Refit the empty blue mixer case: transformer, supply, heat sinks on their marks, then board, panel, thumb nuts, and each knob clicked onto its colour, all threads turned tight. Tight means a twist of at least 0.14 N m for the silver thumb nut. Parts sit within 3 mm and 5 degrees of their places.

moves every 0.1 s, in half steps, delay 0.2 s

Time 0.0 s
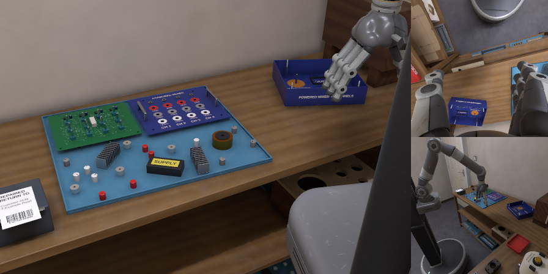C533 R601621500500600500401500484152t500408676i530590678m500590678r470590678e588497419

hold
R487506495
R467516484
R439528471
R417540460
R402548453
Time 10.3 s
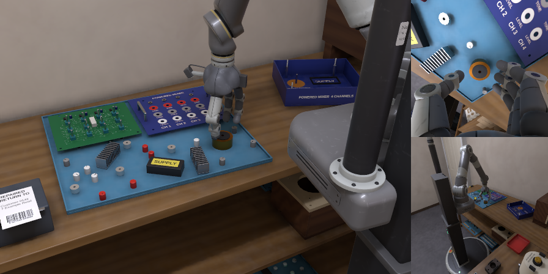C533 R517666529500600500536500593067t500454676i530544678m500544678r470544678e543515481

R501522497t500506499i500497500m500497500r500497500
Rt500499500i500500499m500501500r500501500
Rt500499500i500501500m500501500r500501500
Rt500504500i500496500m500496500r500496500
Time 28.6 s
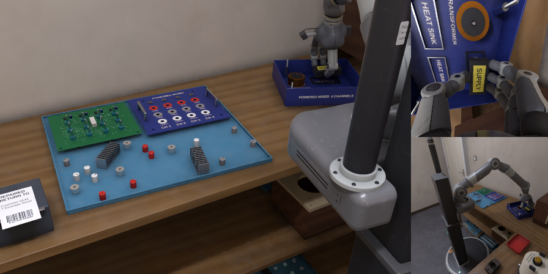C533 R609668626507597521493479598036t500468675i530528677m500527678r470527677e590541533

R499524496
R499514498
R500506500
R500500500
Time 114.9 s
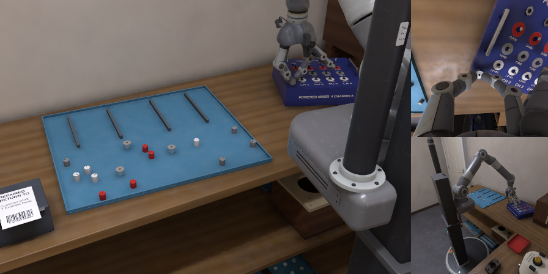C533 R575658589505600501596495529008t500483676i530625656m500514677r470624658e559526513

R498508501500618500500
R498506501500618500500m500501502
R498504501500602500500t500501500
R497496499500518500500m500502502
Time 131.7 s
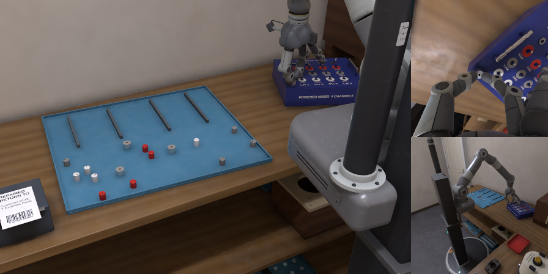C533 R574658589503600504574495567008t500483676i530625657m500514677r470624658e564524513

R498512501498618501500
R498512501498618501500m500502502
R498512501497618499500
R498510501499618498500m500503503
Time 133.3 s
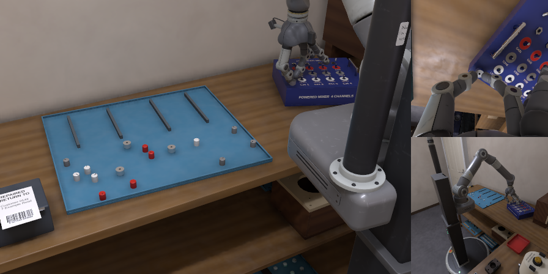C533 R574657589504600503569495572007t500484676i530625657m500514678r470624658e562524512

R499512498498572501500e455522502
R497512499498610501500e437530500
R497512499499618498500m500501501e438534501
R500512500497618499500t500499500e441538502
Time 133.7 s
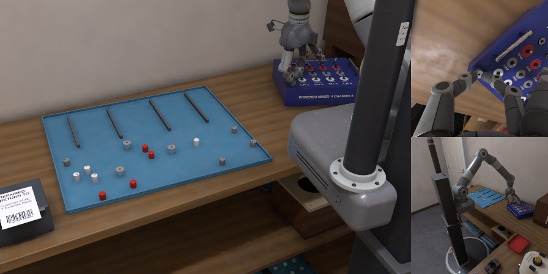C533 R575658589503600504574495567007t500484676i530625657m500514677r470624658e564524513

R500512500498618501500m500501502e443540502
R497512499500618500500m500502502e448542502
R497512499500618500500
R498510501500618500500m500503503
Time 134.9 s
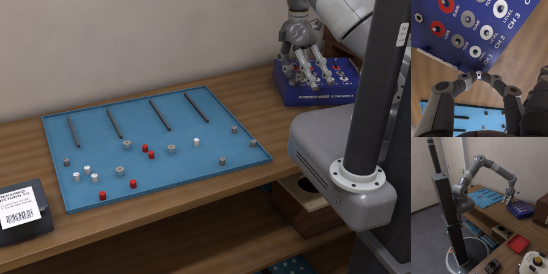C533 R575658590503600496554495416007t500483676i530625657m500513678r470624658e541540513

R499494498501390502500
R499494498499386503500m500499499
R499496498500386500500m500497498
R500498500500386500500m500497498
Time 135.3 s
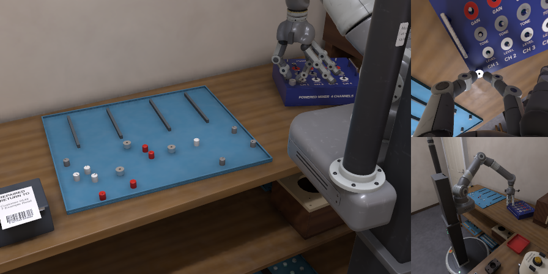C533 R575657589504600499595495470011t500483676i530625657m500518681r470624658e547533512

R499500498500386500500
R502500499500388500500
R502508499500388500500
R502516499498402501500
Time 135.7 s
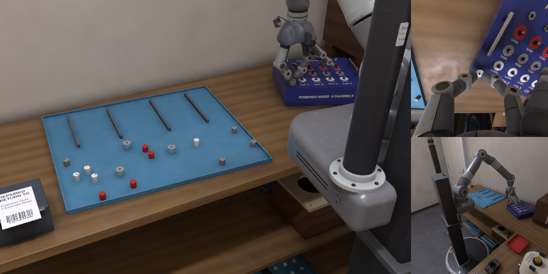C533 R574657589504600503583495555008t500483676i530625657m500515678r470624658e559526512

R500512500498484501500
R497510499500572500500
R497510499500612500500
R497510499500618500500m500501501
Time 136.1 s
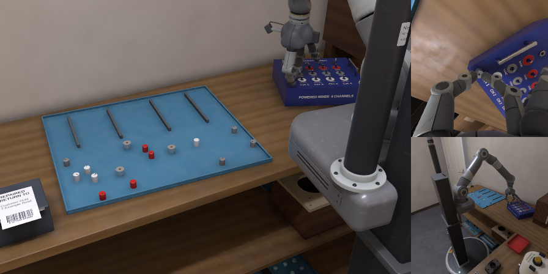C533 R575658589503600504558495581007t500483676i530625657m500514678r470624658e567523513

R498510501500618500500
R498510501500618500500
R498510501498618501500
R498510501498618501500
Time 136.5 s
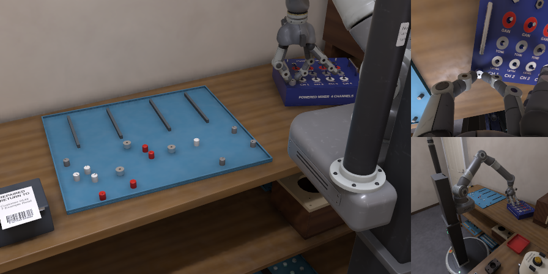C533 R575658589505600501600495507008t500483676i530625657m500514677r470624658e555528512

R499508503500618500500
R498506501500602500500e455544502
R500498500500520500500
R498492501500432500500
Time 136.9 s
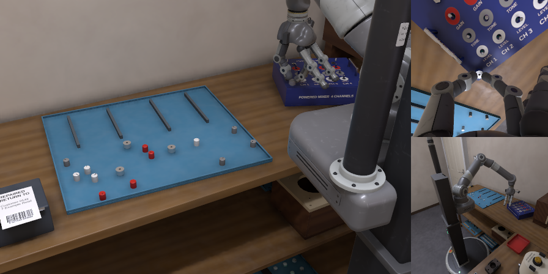C533 R575658589503600497569496428008t500483676i530625657m500514677r470624658e545536513

R499492498500394500500m500501501
R499494498500386500500m500499500
R499496498500386500500m500499500
R500498500500386500500
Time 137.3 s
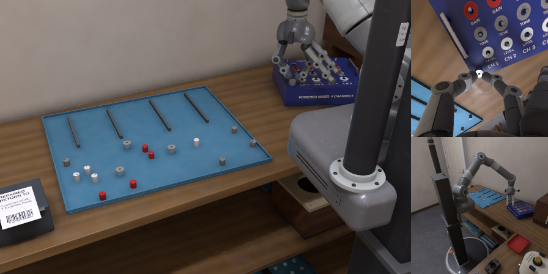C533 R575657589505600498595495469009t500483676i530625657m500515679r470624658e547534512

R502500499500386500500
R501502497500386500500
R499508498498386501500
R502514499498404501500
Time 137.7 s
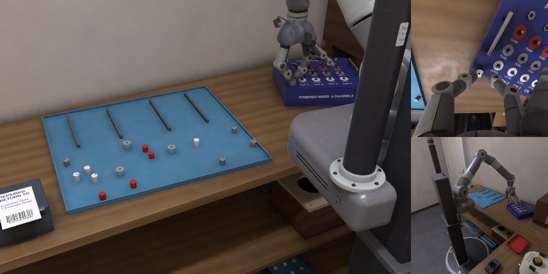C533 R575657589504600503583495555008t500483676i530625657m500514678r470624658e558526512

R503512501501486502500
R499512498500572500500
R497512499498610501500m500502501
R497512499498618501500m500503501
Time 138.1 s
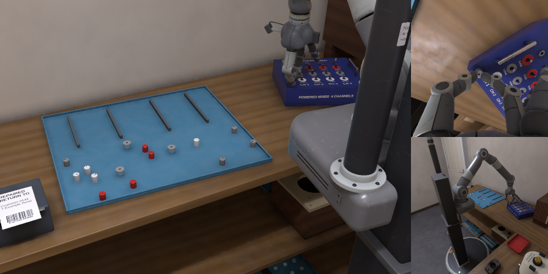C533 R575658589503600505558495581006t500483676i530625657m500513677r470624658e566523513

R499512498498620501500
R499510498499618498500
R499510498499618498500m500503502
R500510500500618500500
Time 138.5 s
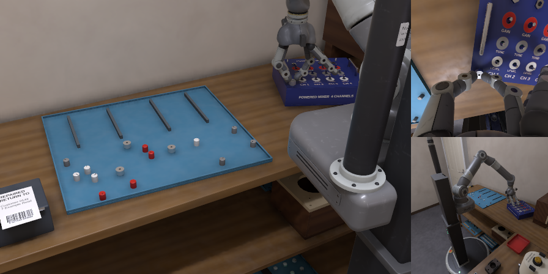C533 R575658589504600501600496507007t500483676i530625657m500514677r470624658e555528513

R500508500498618501500
R498506501498602501500m500504503
R497498499500518500500
R499490498500432500500
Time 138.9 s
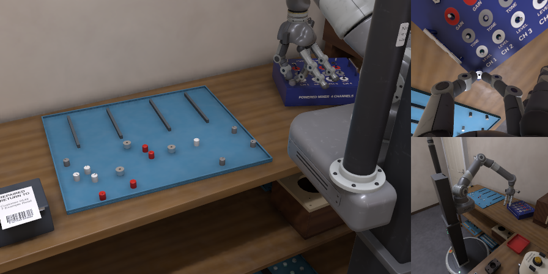C533 R575658590503600497569495428008t500483676i530625657m500514677r470624658e545537513

R501492497500394500500
R500496500500386500500m500499499
R497498499500386500500m500498499
R499498498500386500500m500498499
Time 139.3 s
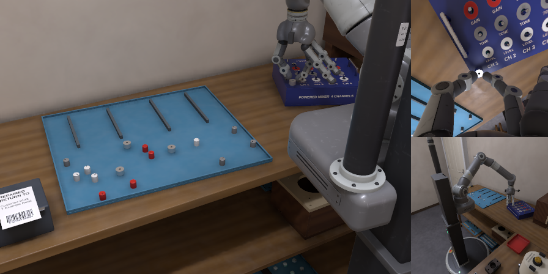C533 R575657589505600498595495470010t500483676i530625657m500517680r470624658e548533512

R502498499500386500500
R502500499501386502500e548474503
R502508499499388503500
R501516497498404501500
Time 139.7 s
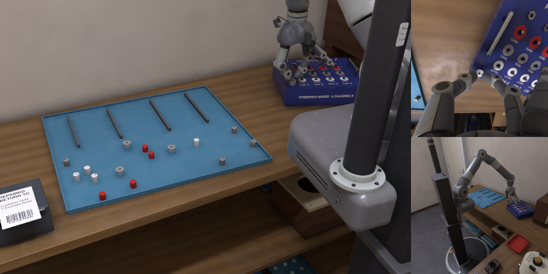C533 R574657589504600503583495555009t500483676i530625657m500515679r470624658e559526512

R500512500500484500500
R497510499500572500500
R497510499499610498500
R498510501499618498500
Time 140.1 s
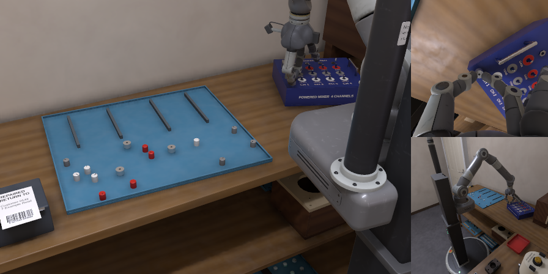C533 R575658589502600504558495581008t500483676i530625657m500514678r470624658e566523513

R500510500498620501500
R500510500500618500500
R500510500500618500500
R500508500500618500500
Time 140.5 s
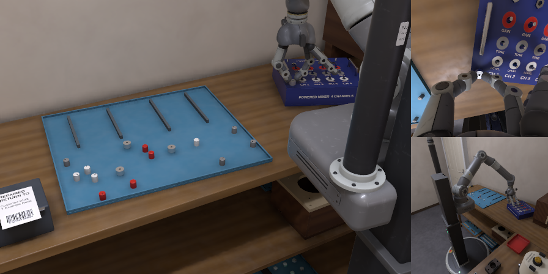C533 R575658590504600501600496507008t500483676i530625657m500514678r470624658e554529513

R500508500500616500500
R498504501500602500500
R497496499500520500500
R497490499498432501500m500500501
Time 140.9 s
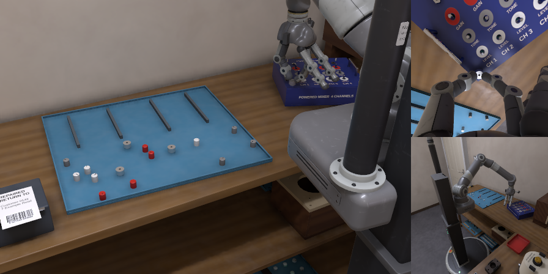C533 R575658590503600497570496428008t500483676i530625657m500515678r470624658e544537513

R499490498498394501500
R502494499500386500500
R499498498500386500500m500499499
R499498498500386500500
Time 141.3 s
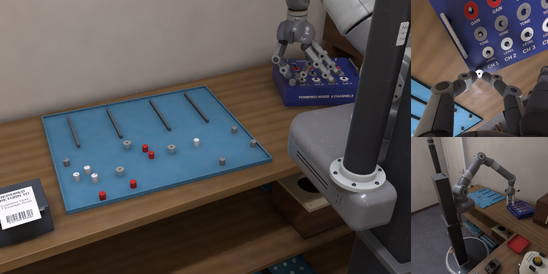C533 R575657589504600498595495470009t500483676i530625657m500515679r470624658e547534512

R499500498500386500500
R502502499501386502500
R502508499501386502500
R502514499500404500500
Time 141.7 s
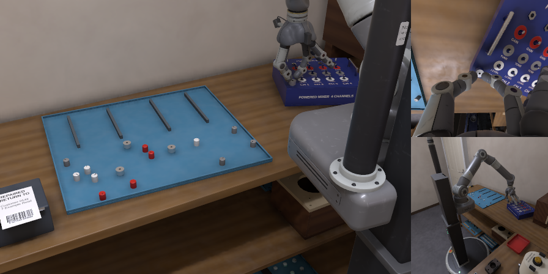C533 R574657589504600502583495555007t500483676i530625657m500514678r470624658e558526512

R500512500500486500500
R497510499498572501500
R497510499498610501500m500502501
R499510498499618498500e434536499
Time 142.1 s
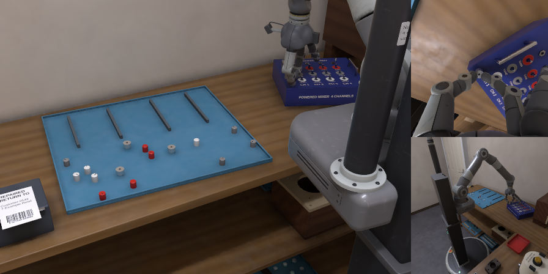C533 R575658589502600505558495581007t500483676i530625657m500513677r470624658e566523513

R501510497499620498500m500501502e434540499
R500510500500618500500m500501502e442542501
R501510497498618501500
R499510496498618501500
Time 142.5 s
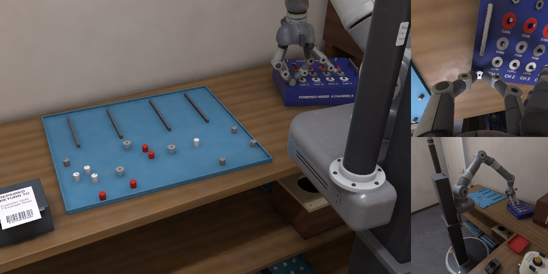C533 R574658590505600501600495507008t500483676i530625657m500514677r470624658e554529512

R500506500500618500500
R501506502500610500500m500500501
R501506502500568500500m500499500
R498504501500524500500m500498500
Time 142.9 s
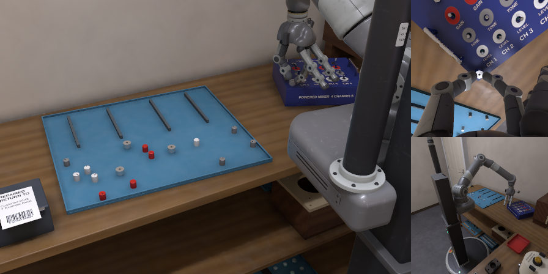C533 R574659589503600497569496428011t500483676i530625657m500517679r470624658e544537513

Rm500497499
hold
R500504500500496500500t500497500m500500499
R499496498500466500500t500490500m500507499
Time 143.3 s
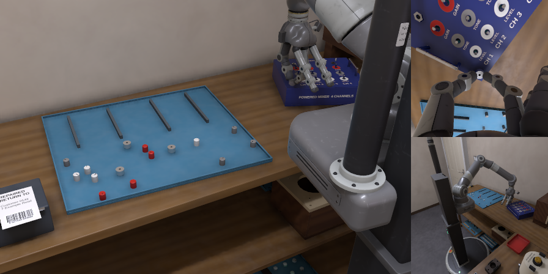C533 R575659590503600497554496416011t500483676i530625657m500517679r470624658e541540513

R497490499500432500500t500489500m500508499
R497490499500418500500t500491500
R500494500500416500500t500497500m500503500
R500498500500416500500t500501500
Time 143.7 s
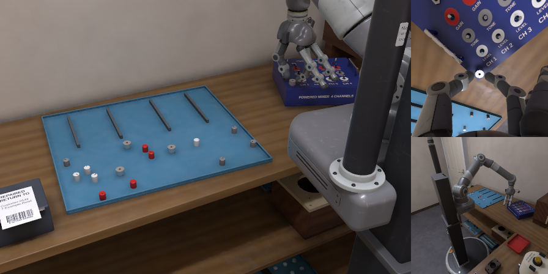C533 R574658589504600498580496440026t500474676i530625657m500523678r470624658e544537512

R500498500500422500500m500499500
R499498498500452500500
hold
hold
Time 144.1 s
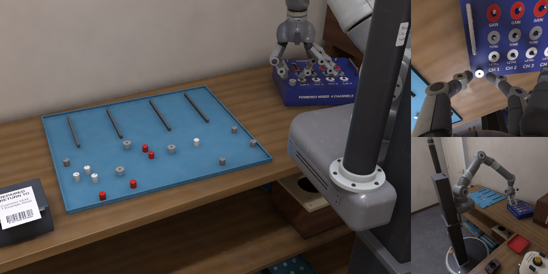C533 R574657589505600500600495496028t500474676i530625657m500524678r470624658e551531512

hold
R500500500500500500500
hold
hold
R503508501499500503500
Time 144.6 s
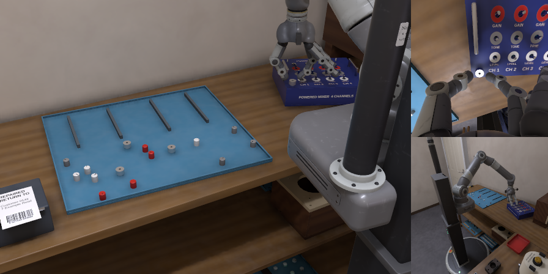C533 R574657589505600500600495498027t500474676i530625657m500524678r470624658e552530512

R503516501499500506500
R504518502500502507500
R503516501
hold
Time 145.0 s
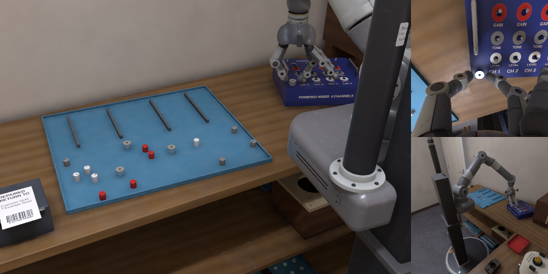C533 R575659589502600500600498498027t500474676i530625657m500524678r470624658e553530513

hold
R500500500
hold
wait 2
Rt500505500m500495500
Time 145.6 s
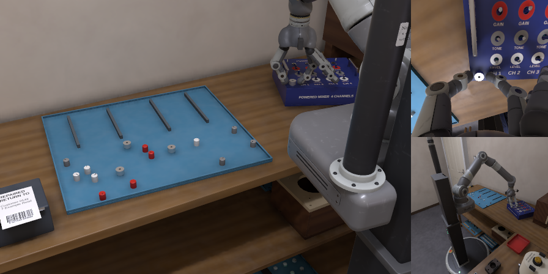C533 R575661589501600500600499498027t500474676i530625657m500524678r470624658e554531514

hold
Rt500505500m500495500
Rt500501500m500495500
Rt500506498i500499501m500491497
Rt500517493i500495504m500474488r500498502
Rt500528486i500493506m500460476r500494505
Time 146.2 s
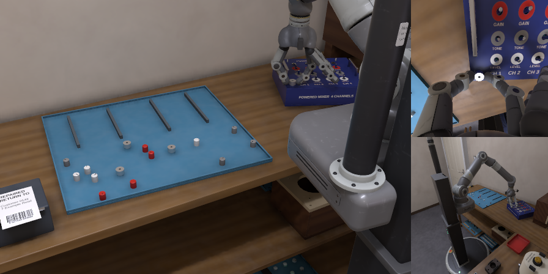C533 R575661589501600500600499497018t500477676i530625657m500519679r470624658e554531514

Rt500531484i500493506m500456473r500491508
R500498500501510502500i500492506r500491507
R502498499501526502500i500492506r500492506
R500498500500536500500i500492506r500494504
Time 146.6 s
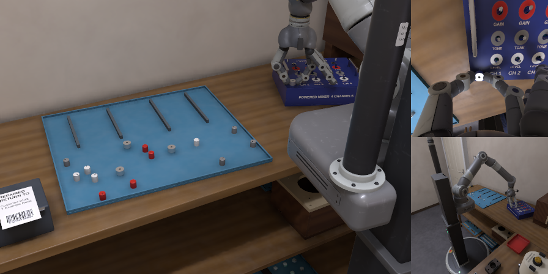C533 R575661589501600500600499496014t500480675i530618663m500517677r470617664e554531514

R500498500500542500500i500492505
R501498502500542500500i500492505
R501498502500542500500
R500498500500542500500i500493504r500503498
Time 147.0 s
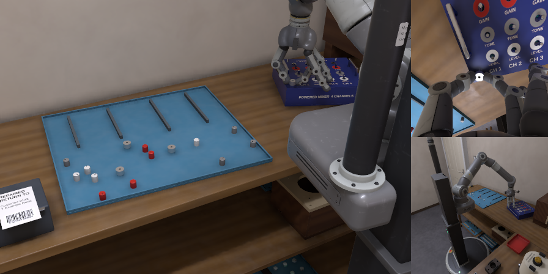C533 R575661589500600500595500468013t500480675i530608670m500517677r470605672e551533514

R500498500500542500500
R500498500500542500500
R500498500500542500500
R500498500500542500500t500529486i500498501
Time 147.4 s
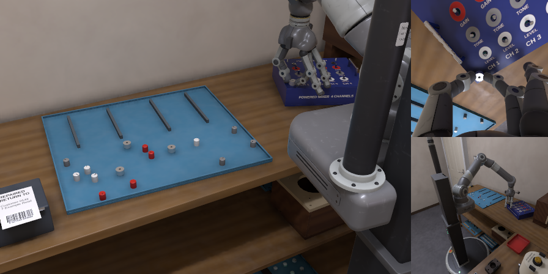C533 R575661589501600500580499440013t500480675i530600674m500517677r470604673e547535513

R500498500501542502500
R500498500501542502500
R500498500500542500500
R500498500500532500500t500515494m500476490r500502499
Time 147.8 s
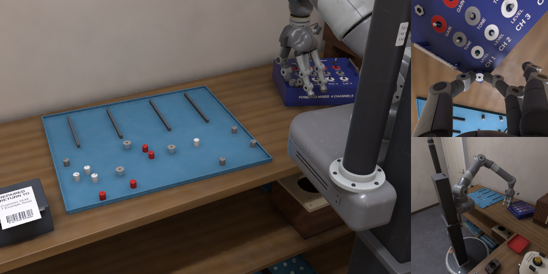C533 R575661589500600500557500418013t500481675i530599675m500517677r470604673e543538513

R500498500500516500500t500500499m500499500r500501500
Rt500499500m500501500
Rt500498500m500502500r500499500
Rt500497500m500502499
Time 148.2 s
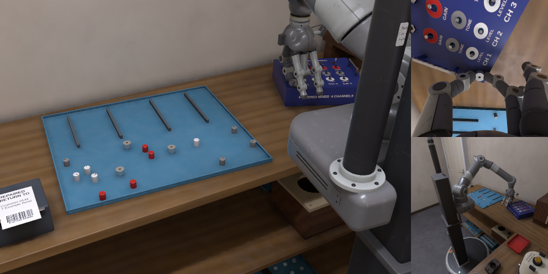C533 R575661589500600500540500408017t500479675i530599675m500519678r470605672e540541512

Ri500502499m500502499r500502499
hold
Ri500505497r500508495
Rt500499500i500514491m500502500r500508495
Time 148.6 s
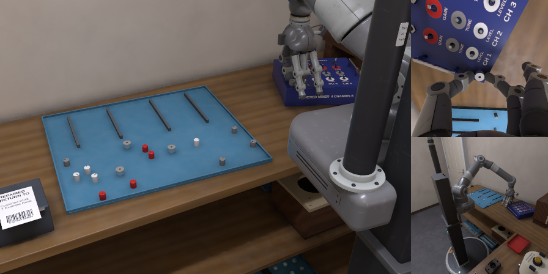C533 R575661589500600500540500408022t500476675i530599675m500521677r470601675e540541512

Ri500516490m500502501r500514490
Rt500498501i500516489r500511492
Ri500512491r500514489
Ri500508493
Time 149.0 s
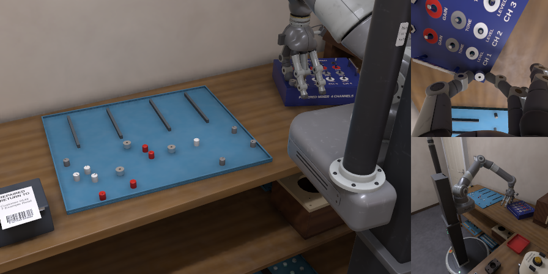C533 R575661589500600500540500408025t500475675i530614666m500523678r470611668e540541512

hold
R500498500r500505495
R500498500500478500500
R502500499500438500500r500503497
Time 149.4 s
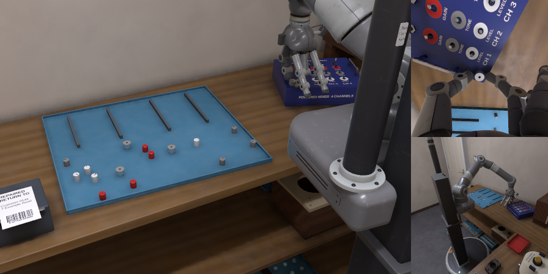C533 R575661589500600500540500408027t500474676i530624658m500524678r470622659e540541512

R502502499500410500500
R500500500500402500500
R500500500500402500500r500505496
R500500500500404500500
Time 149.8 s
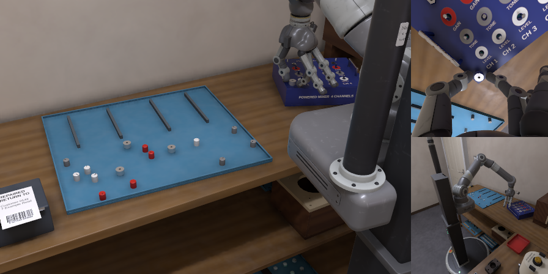C533 R575661589500600500580500440027t500474676i530624657m500524678r470621660e545536513

R500500500500426500500r500502498
R500498500500466500500
hold
hold
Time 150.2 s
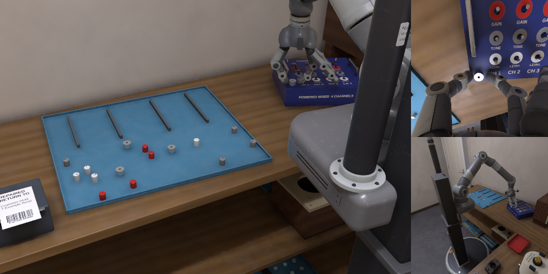C533 R575661589501600500600499497027t500474676i530624657m500524678r470625657e554531514

hold
Rt500505500m500495500
hold
Rt500505500m500495500
